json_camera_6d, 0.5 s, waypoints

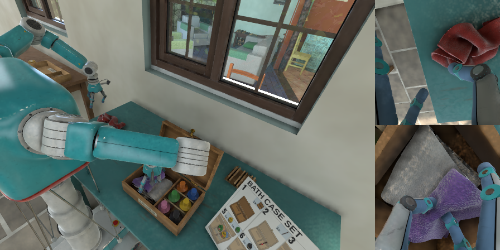R -164 260 867, -10 78 62, -80 -44 42, 10, tips 0 -10 121, 75 0 122, 0 13 121, -76 0 122. L -578 -157 1184, -10 78 61, 99 9 5, 45, tips 0 29 123, 95 0 110, 0 -29 123, -96 0 108. Base. Camera 811, 10 -78 -61
{"right": {"position": [-0.164, 0.260, 0.867], "rotation": [-0.596, 0.452, -0.664, -0.796, -0.437, 0.419], "gripper": 0.010, "thumb": [0.000, -0.010, 0.121], "index": [0.075, 0.000, 0.122], "middle": [0.000, 0.013, 0.121], "ring": [-0.076, 0.000, 0.122]}, "left": {"position": [-0.578, -0.157, 1.184], "rotation": [0.017, -0.616, 0.788, 0.994, 0.093, 0.050], "gripper": 0.045, "thumb": [0.000, 0.029, 0.123], "index": [0.095, 0.000, 0.110], "middle": [0.000, -0.029, 0.123], "ring": [-0.096, 0.000, 0.108]}, "base": [0.000, 0.000, 0.000]}

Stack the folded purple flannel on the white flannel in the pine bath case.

{"right": {"position": [-0.161, 0.265, 0.870], "rotation": [-0.597, 0.452, -0.663, -0.796, -0.435, 0.420], "gripper": 0.000, "thumb": [0.000, 0.008, 0.109], "index": [0.075, 0.000, 0.122], "middle": [0.000, -0.014, 0.102], "ring": [-0.076, 0.000, 0.122]}, "left": {"position": [-0.578, -0.157, 1.184], "rotation": [0.017, -0.616, 0.788, 0.994, 0.093, 0.051], "gripper": 0.045, "thumb": [0.000, 0.030, 0.123], "index": [0.097, 0.000, 0.108], "middle": [0.000, -0.029, 0.123], "ring": [-0.095, 0.000, 0.109]}, "base": [0.000, 0.000, 0.000]}
